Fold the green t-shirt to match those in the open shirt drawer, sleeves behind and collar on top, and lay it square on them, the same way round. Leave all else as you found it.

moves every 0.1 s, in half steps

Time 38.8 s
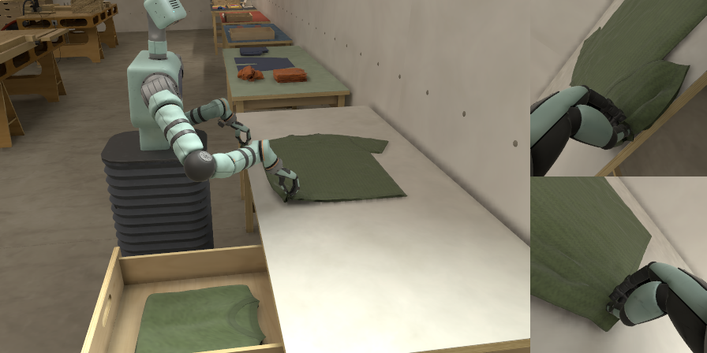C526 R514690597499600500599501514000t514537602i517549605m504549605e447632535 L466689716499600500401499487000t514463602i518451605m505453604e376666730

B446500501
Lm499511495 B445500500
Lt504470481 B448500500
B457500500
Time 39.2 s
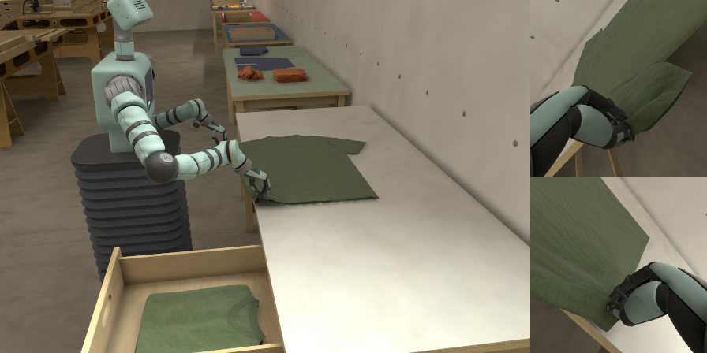C526 R489689594500600500599500514000t514537602i517549605m504549605e424632533 L441689713500600500401500486000t514463602i519452605m502456603e353666727

B470500500
Lt504469481i497524487 B486500500
hold
Li497525487
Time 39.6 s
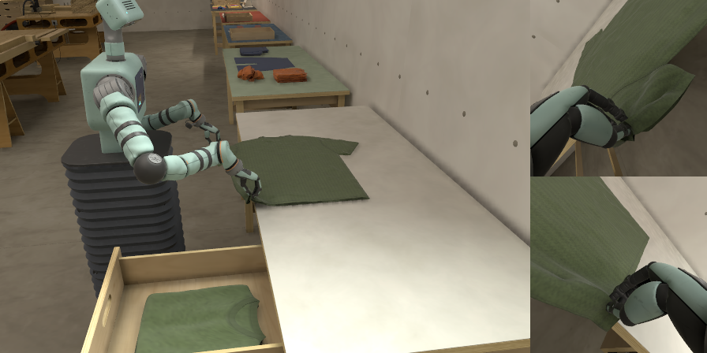C526 R483689593500600500599500514000t514537602i517549605m504549605e416633532 L436689712500600500401500486000t514463603i519451605m502457603e345666726

Lm502508496
hold
Lt504469480
Lm502509495
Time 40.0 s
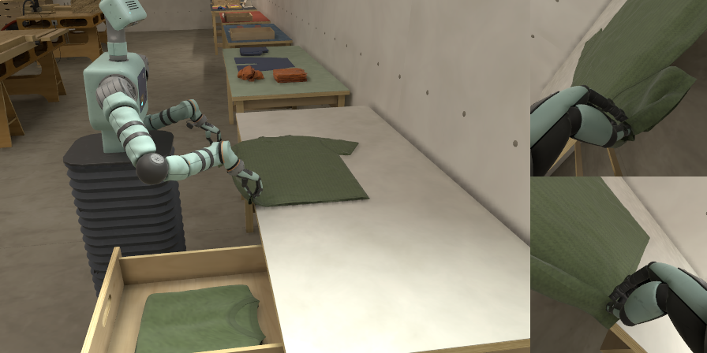C526 R484689593500600500599500514000t514537602i517549605m504549605e416632531 L437689712500600500401500486000t514462603i519451605m502457604e345666726

hold
Li497526486
hold
hold
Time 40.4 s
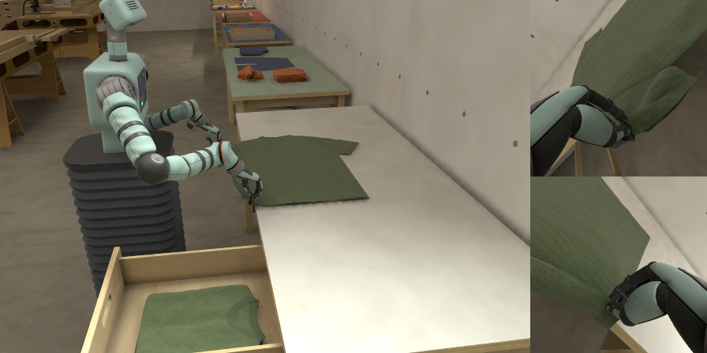C526 R484689593500600500599500514000t514537602i517549605m504549605e416632532 L437689712500600500401500486000t514462603i519451605m501458603e345666726

hold
hold
hold
hold
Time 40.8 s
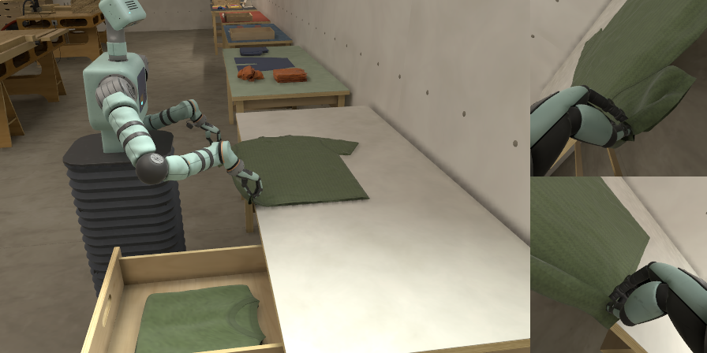C526 R484689593500600500599500514000t514537602i517549605m504549605e416632531 L436689712500600500401500486000t514462603i519451605m502458603e345666726

hold
hold
hold
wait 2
R500494500500500503500 L506482502
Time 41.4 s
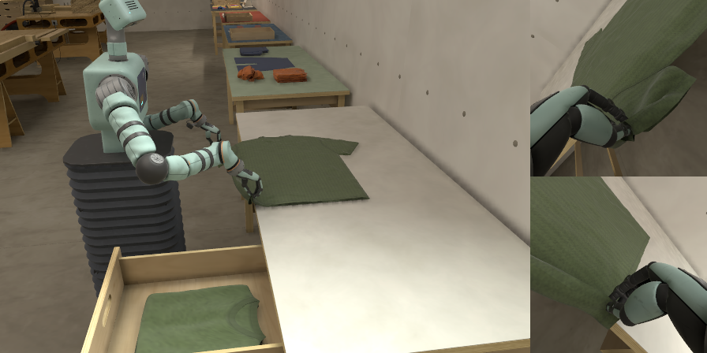C526 R484689593499600500599501514000t514537602i517549605m504549605e416632531 L437689712500600500401500486000t514462603i519451605m502458603e345666726

R503492500499500507500 L516468503
R506490500499500507500 L520464504
R506490500499500507500 L520464504
R506490500499500507500 L517464504
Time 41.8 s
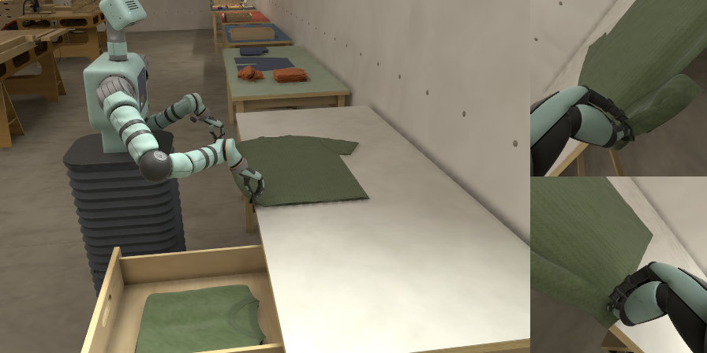C526 R486688593494600499599506514000t514537602i517549605m504549605e419631532 L441681713500600500401500486000t514462603i519451605m502458603e352668725

R504488501498502506500 L517462504
R504488501498502506500 L523462504
R507490501499500507500 L530464505
R507492501499500507500 L532464506
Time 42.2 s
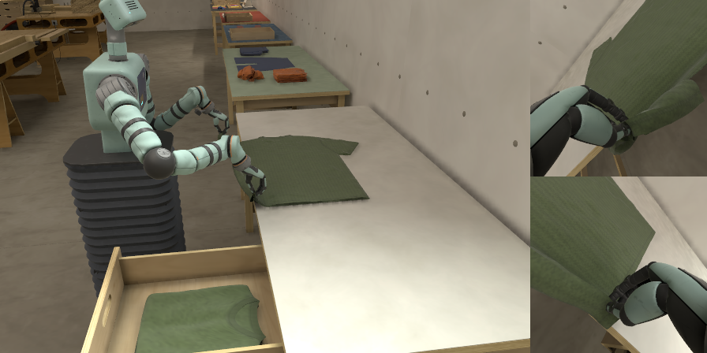C526 R487686593488599498598512513000t514537602i517549605m504549605e422629533 L447673714500600500401500486000t514462603i519451605m502458603e362669724

R507490501499500507500 L532464506
R506490502499500507500 L530464505
R507490504499500507500 L532464506
R509490502499500507500 L535470506
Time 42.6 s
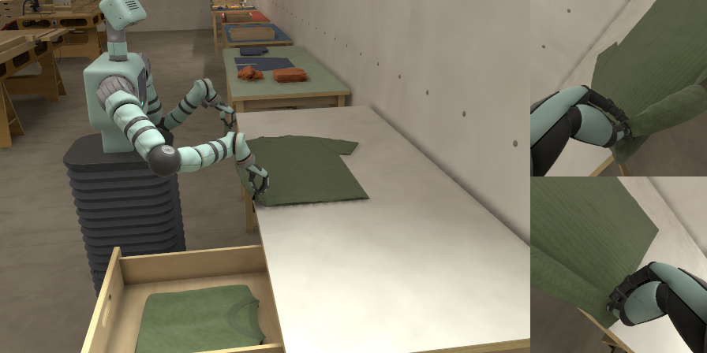C526 R489685593483599498598517513000t514537602i517549605m504548605e425628535 L454667715500600500401500487000t514462603i519451605m502458603e374668722

R509490502499500507500 L537476505
R509492502499500507500 L537478505
R509492502499500507500 L539478507
R510490503499500507500 L539478507
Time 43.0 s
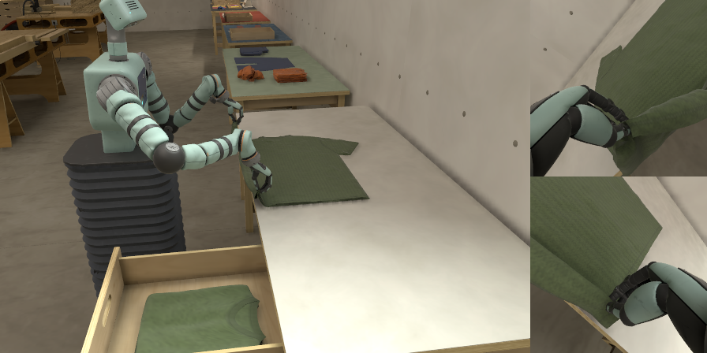C526 R491683594477597497596523513000t514537602i517549605m504548605e428627537 L464662716499600500401499487000t514462603i519451605m502458603e385666722

R509492502499500507500 L537480505
R509492502498500506500t504530481 L536486507
R509494502498500506500 L538490508e531482516
R510494503499500507500 L539490507
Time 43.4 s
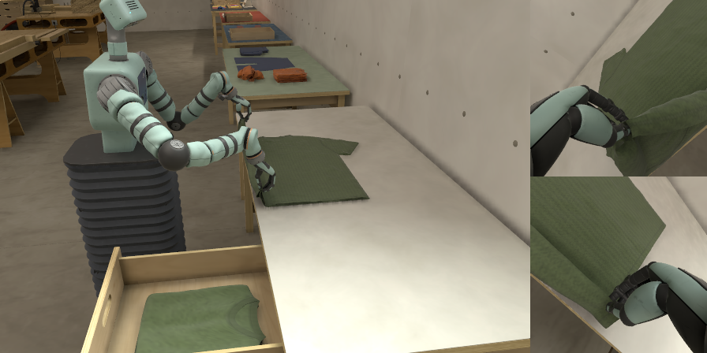C526 R494682594472596496595529512000t514537602i517549605m504548605e431626539 L473659717499600500401499486000t514462603i519451605m502458603e393662723

R512494502499500507500 L537492505
R510494501499500507500 L537492505
R509494502499500507500 L537492505
R509496502499500507500 L537498505500500500500
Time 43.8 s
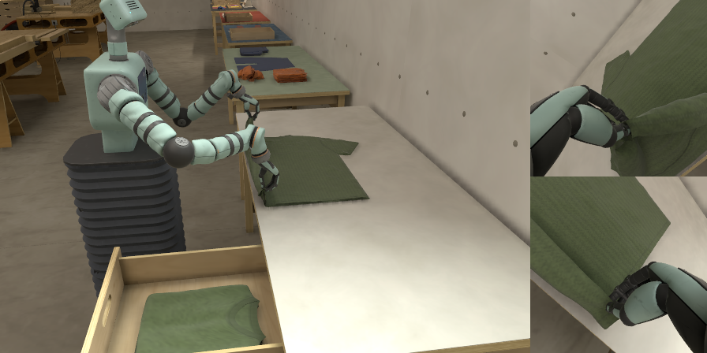C526 R496682594466594496593534512000t514537602i517549605m504548605e434625543 L482659718499600500401499486000t514462603i519451605m502458603e400659725

R509496502499500507500 L539504507
R509496502498500509500 L539504507500500503500
R509498502498500506500 L539504507
R509498502498500506500 L539506507499500502500
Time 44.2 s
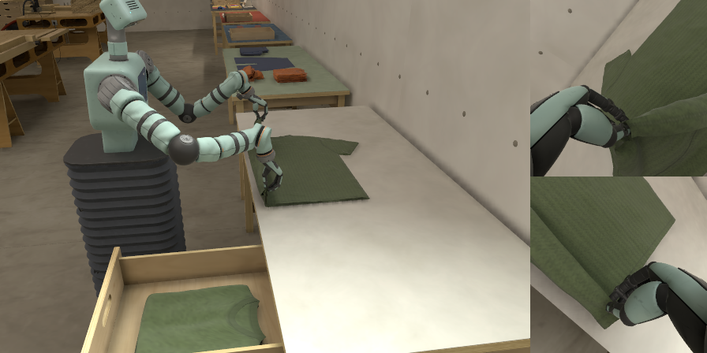C526 R498682595461592495591540512000t514537602i517549605m504548605e437624546 L492660720497600500401497487000t514462603i519451605m502458603e407654726

R507498501499500507500 L536506507499500502500
R507498501499500507500 L535512506500500503500
R506500502499500507500 L533520504500500503500
R507502501499500507500 L532522506500500503500
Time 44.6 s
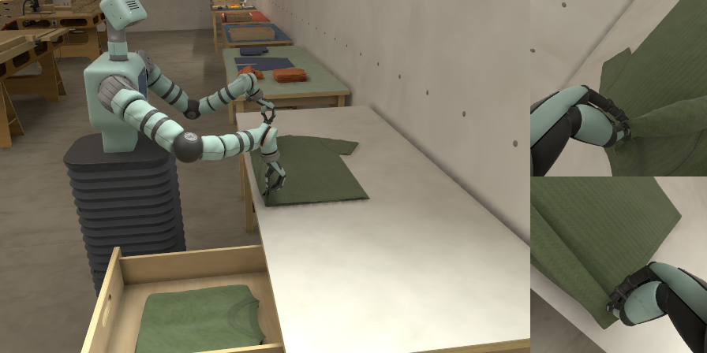C526 R500683595455589494588545512000t514537602i517549605m504548605e440624549 L500665721494600500401494487000t514462603i519451605m502458603e412650727

R507502504499500507500 L532522506499500502500
R506502502498500506500 L532522506499500502500
R506500502498500506500 L532522506500500503500
R506502502499500507500 L527526505500500503500
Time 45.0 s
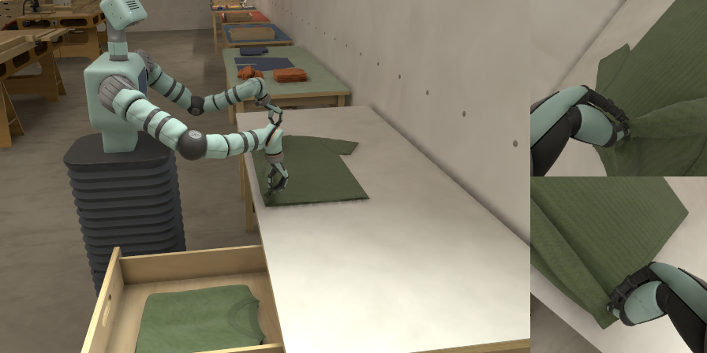C526 R502684595450587493586550511000t514537602i517549605m504548605e442624554 L507671722491600499401491487000t514462603i519451605m502458603e417645726

R506504500499500507500 L523526504499500502500
R504504501499500507500 L521526502499500502500
R502504501499500507500 L519528503500500503500
R502504501499500507500 L519528503500500503500
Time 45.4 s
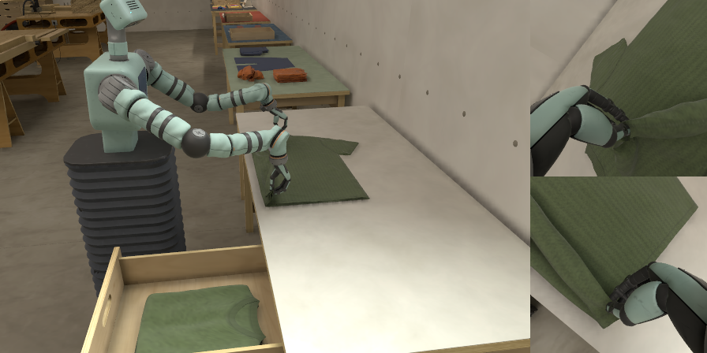C526 R503685595445583493583555511000t514537602i517549605m504548605e444624558 L512678723488599499402488487000t514462603i519451605m502458603e421642725

R504504501499500507500 L519528503499500504500
R504508501498500509500 L519530503499500504500
R504510501498500509500 L517532501499500504500
R504510501498500509500 L514534502499500504500
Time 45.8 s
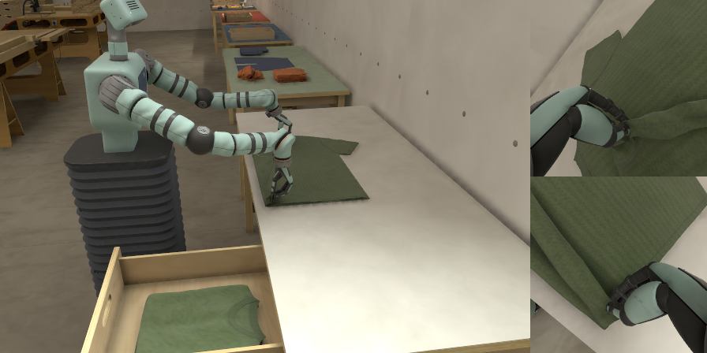C526 R504688595440580492579560510000t514537602i517549605m504548605e447624564 L516684723485599498402484487000t514462603i519451605m502458603e426636723

R502510501498498509500 L512532502500500503500
R499504502498498506500 L504518501
R497498500 L499502502500500500500
R496496499500500500500
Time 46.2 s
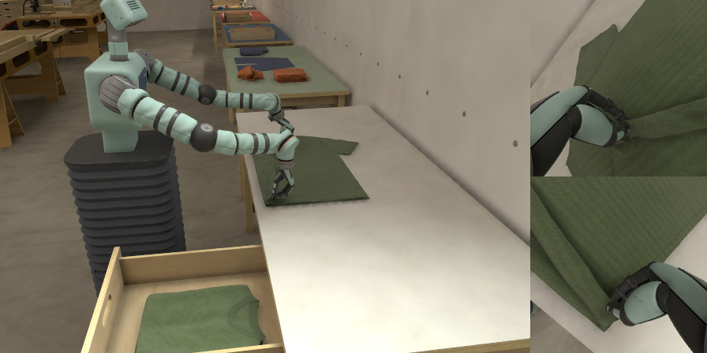C526 R505689595436577491576564510000t514537602i517549605m504548605e448624569 L519690723483598498402483487000t514462603i519451605m502458603e430631720

hold
R497496500
hold
L493496499
L491494498
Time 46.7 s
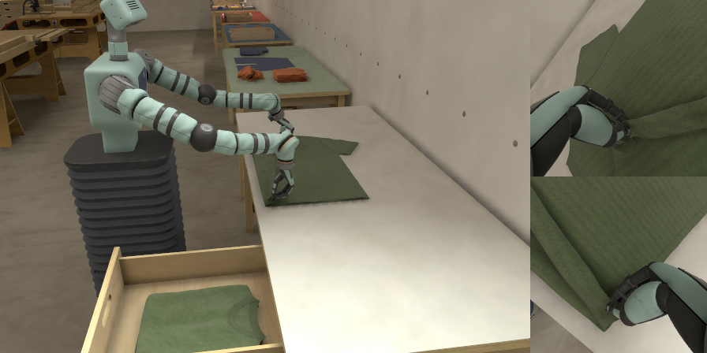C526 R505689595436577491576564510000t514537602i517549605m504548605e448624569 L518689723483599498402483487000t514462603i519451605m502458603e430631721

hold
hold
hold
hold
R494496500 L493496499
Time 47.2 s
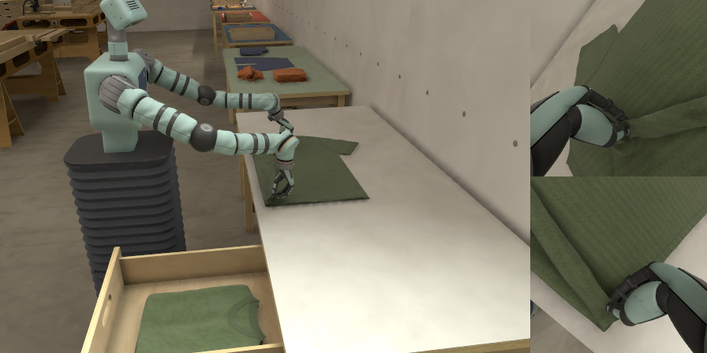C526 R505689595436577491576564510000t514537602i517549605m504548605e448624569 L518689723483599498402483487000t514462603i519451605m502458603e429632721

R492496501 L490496499 B502500500
R490496499 L490496499 B503500500
R490496499 L490498499 B504500500
R488496498 L487498500 B505500500
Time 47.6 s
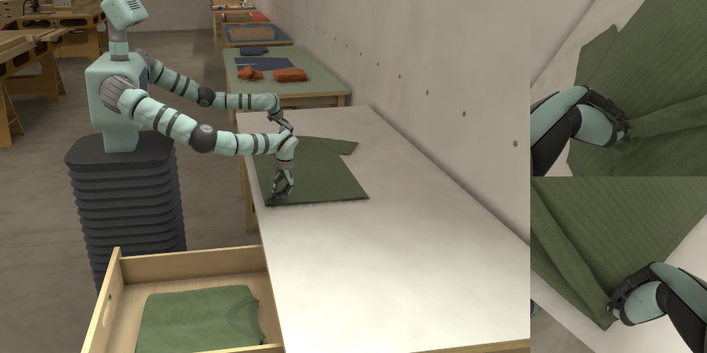C526 R505689595437577491576564510000t514537602i517549605m504548605e449624567 L518689723483599498402483487000t514462603i519451605m502458603e429634722

R486496498 L484496497 B506500500
R483496499 L481496497 B507500500
R481496497 L481496497 B508500500
R479498498 L480496499 B509500500
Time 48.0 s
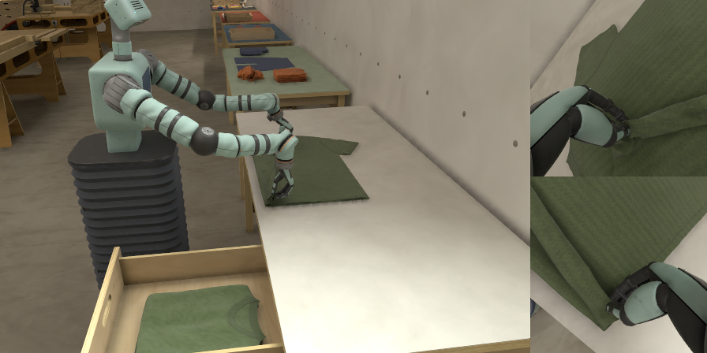C526 R505689595437577491576564510000t514537602i517549605m504548605e450625564 L518689723483599498402483487000t514462603i519451605m502458603e428639723

R479498498 L479496498 B510500500
R479496498 L477498496 B510500500
R476496498 L476498498 B511500500
R473496498 L473496498 B512500500
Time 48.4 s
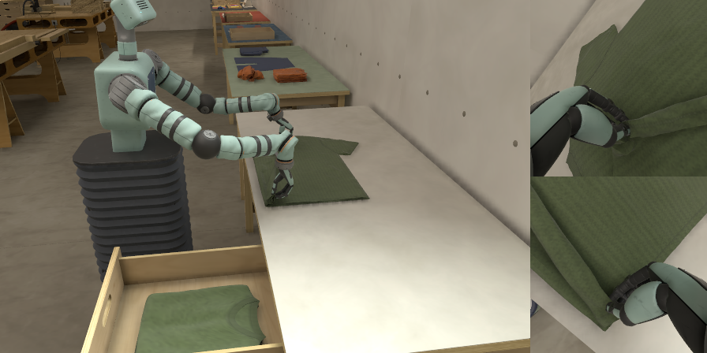C526 R505689595437577491576564510000t514537602i517549605m504548605e452626559 L518689723483599498402483487000t514462603i519451605m502458603e428644725

R473496498 L471496497 B513500500
R473498495 L471498497 B513500500
R471498497 L471498497 B514500500
R469496497 L470498495 B514500500
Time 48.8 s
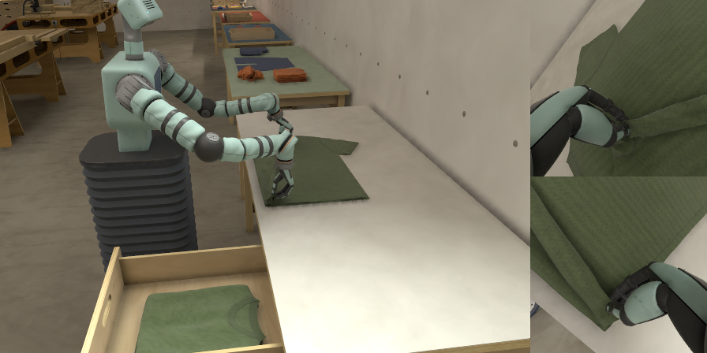C526 R505689595437577491576564510000t514537602i517549605m504548605e455626555 L517689723483599498402483487000t514462603i519451605m502458603e429649727

R469496497 L470498495 B515500500
R467496496 L467496496 B515500500
R467498496 L466496497 B516500499
R467498496 L466498497 B516500499
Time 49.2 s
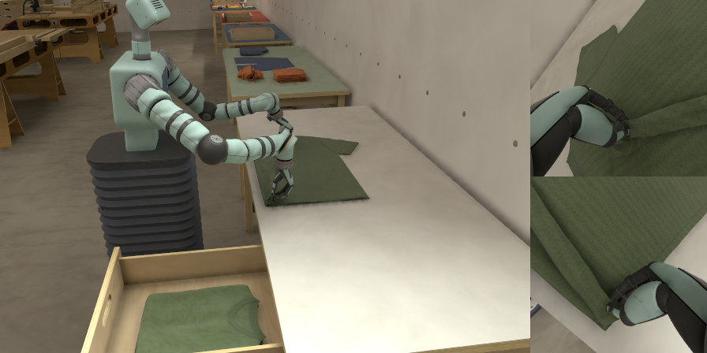C526 R504689595437577491576564510000t514537602i517549605m504548605e458626550 L517689723483599498402483487000t514462603i519451605m502458603e429653728

R465496494 L467498496 B516500500
R466496497 L464498496 B517500500
R464498496 L464498496e475514508 B517500500
R466498497 L467498496 B517500500
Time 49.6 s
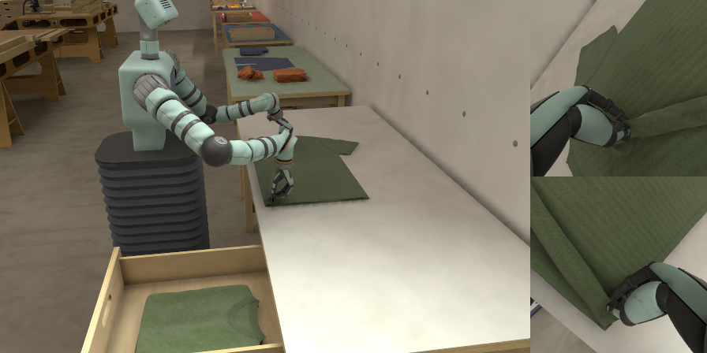C526 R504689595437577491576564510000t514537602i517549605m504548605e462626546 L517689723483599498402483487000t514462603i519451605m502458603e430657730

R464496496 L466496497 B517500500
R464496496 L464496496499500502500 B517500500
R465496494 L464498496 B517500500
R467498496 L466498497 B516500500
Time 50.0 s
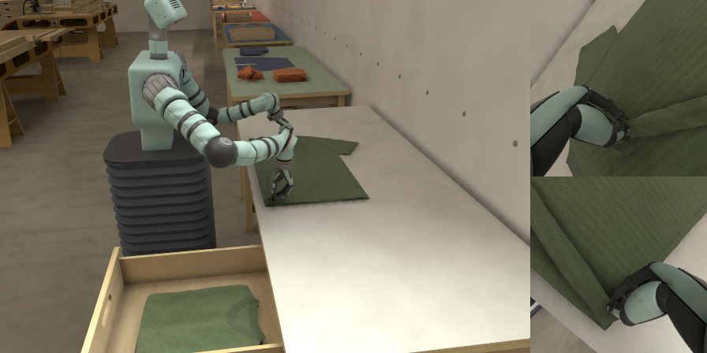C526 R504689595437577491576564510000t514537602i517549605m504548605e465625542 L518689723483599498402483487000t514462603i519451605m502458603e432661731

R466498497 L466498497 B516500500
R466496497 L466498497 B516500500
R469496497 L467498496 B516500500
R469498497 L469498497 B515500500
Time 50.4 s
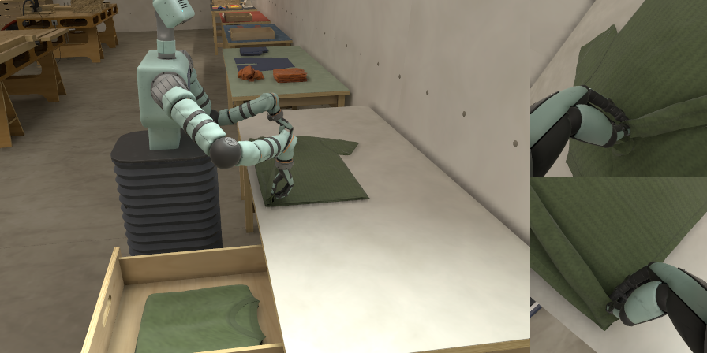C526 R505689595437577491576564510000t514537602i517549605m504548605e469624539 L517689723483599498402483487000t514462603i519451605m502458603e432664731

R469498497 L469498497 B515500500
R469496497 L470496495 B515500500
R470496495 L471496497 B514500500
R474498496 L473498498 B513500500
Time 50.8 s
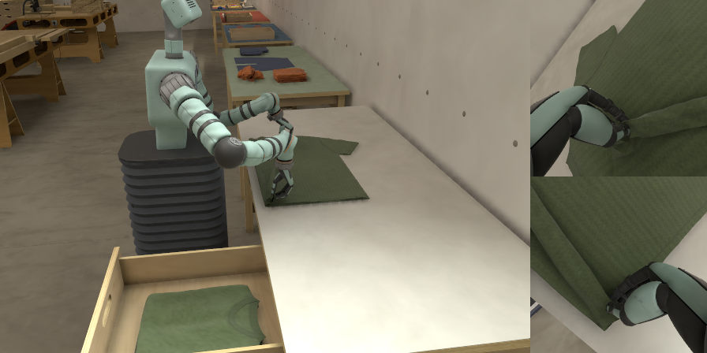C526 R504689595437577491576564510000t514537602i517549605m504548605e472623537 L518689723483598498402483487000t514462603i519451605m502458603e433665732

R473498498 L473498498 B513500500
R473496498 L474498496 B512500500
R476496498 L476498498 B511500500
R479498498 L477498499 B510500500
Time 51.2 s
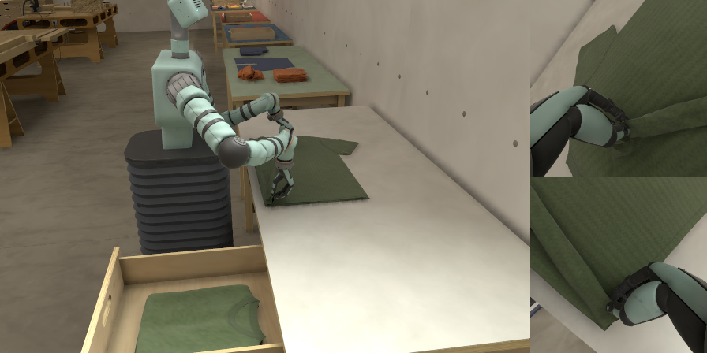C526 R504689595436577491576564510000t514537602i517549605m504548605e475622535 L518689723483598498402483487000t514462603i519451605m502458603e434667732

R480498499 L480496499 B510500499
R480496499 L481496497 B509500499
R483496499 L483498499 B508500500
R486498498 L484498500 B507500500
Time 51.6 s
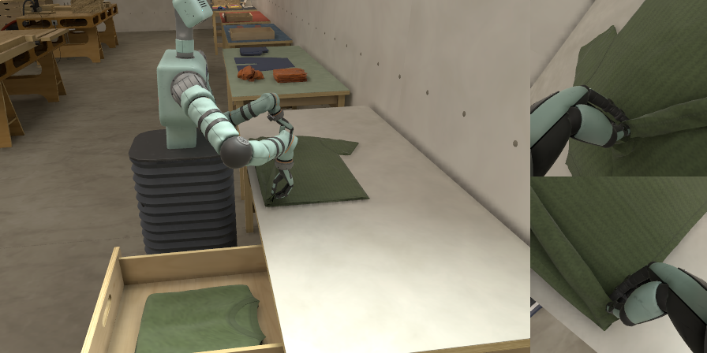C526 R505689595436577491576564510000t514537602i517549605m504548605e477622534 L518689723483598498402483487000t514462603i519451605m502458603e434668732

R486498498 L486498498 B506500500
R487496500 L487498500 B505500500
R490496499 L490496499 B504500500
R493498499 L493496499 B503500500
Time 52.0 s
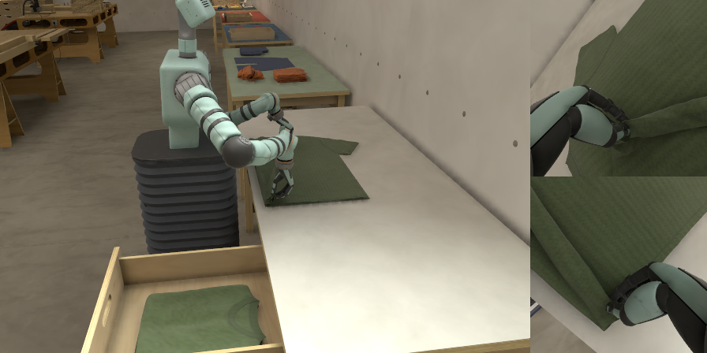C526 R505689595436577491576564510000t514537602i517549605m504548605e478621534 L518689723483598498402483487000t514462603i519451605m502458603e435668732

R494498500 L494498500
B501500500
hold
hold
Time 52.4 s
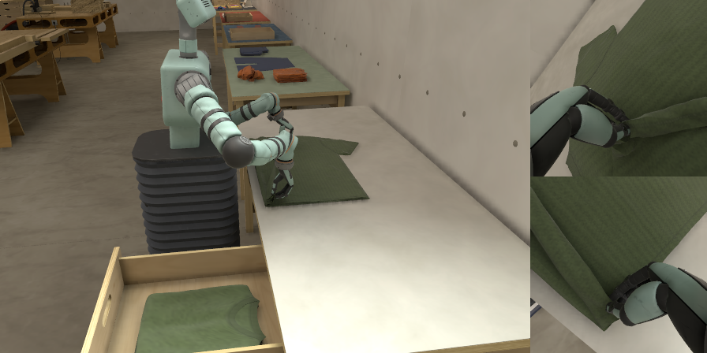C526 R505689595436577491576564510000t514537602i517549605m504548605e479621534 L518689723483598498402483487000t514462603i519451605m502458603e435668732

hold
hold
R502498501499500507500 L502496501499500510500
R504498501498500514500 L506496502498500521500
R504496501497500519500 L512498502495500525500
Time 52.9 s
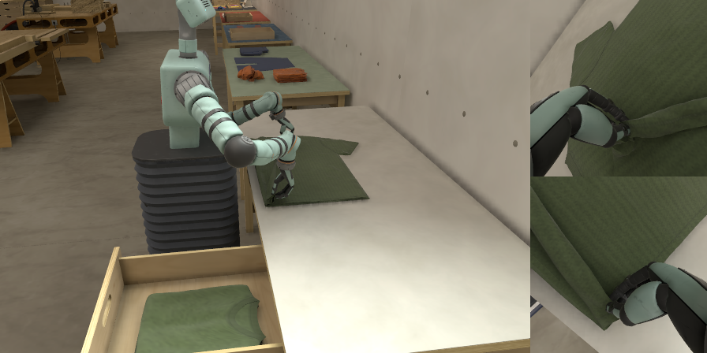C526 R505689595433574491573567510000t514537602i517549605m504548605e481622535 L518689723477597497403477487000t514462603i519451605m502458603e439668730

R506496502497500519500 L512498502495500525500e551488499
R506496502497500516500 L509496502498500524500e548484512
R503496503497500516500 L507496504498500524500e547484506
R503496503497500516500 L506496502498500524500e546484505
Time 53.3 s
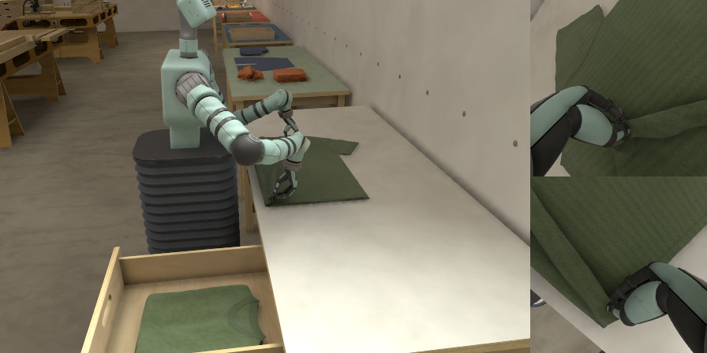C526 R506689595423563490562578508000t514537602i517549605m504548604e485622538 L520689723457590494411456488000t514462603i519451605m502458603e450665731

R504498501499500517500 L506496502498500524500e545480509
R504498501499500517500 L507498504496500526500
R504496501497500516500 L509498502495500525500e542476509
R503498503496500517500 L509498502496500523500e540472524
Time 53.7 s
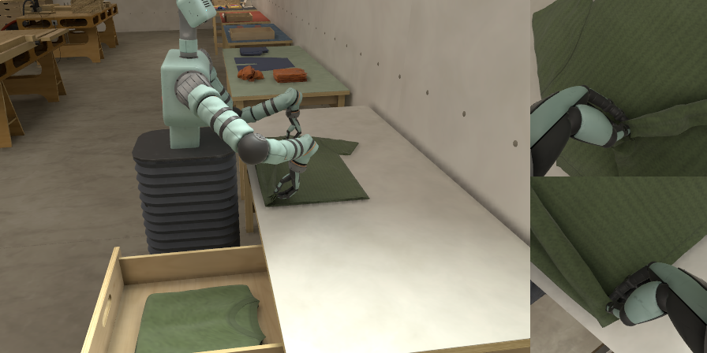C526 R507688595415552489551585507000t514537603i517549605m504548604e489622542 L522689723440580492421440490000t514462603i519451605m502458603e460660732

R505496504497500519500 L507498504498500524500e540468526
R504496501499500517500 L507498504498500524500e541466529
R503496503497500516500 L506496502496498523500e541462529
R503498503497500516500 L506496502496498523500e540460524
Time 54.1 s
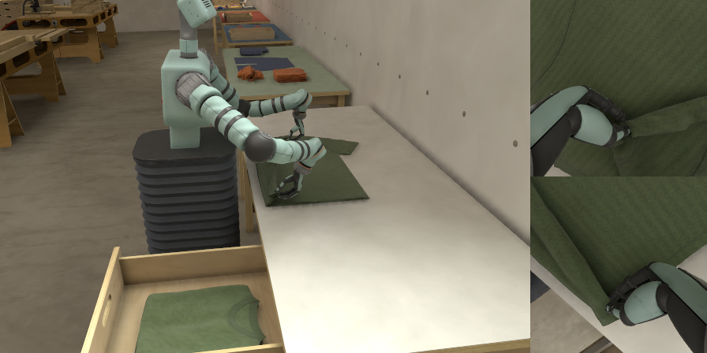C526 R508688596409539488539592505000t514536603i517549605m504548604e494623547 L523688724426567490434426491000t514462603i519451605m502458603e468653738

R504498501497500516500 L506496502496500523500e542458515
R503498500499500517500 L506498502495500525500e543458508
R503496503500498516500 L506498502496500523500
R502498501498498509500 Le525476498
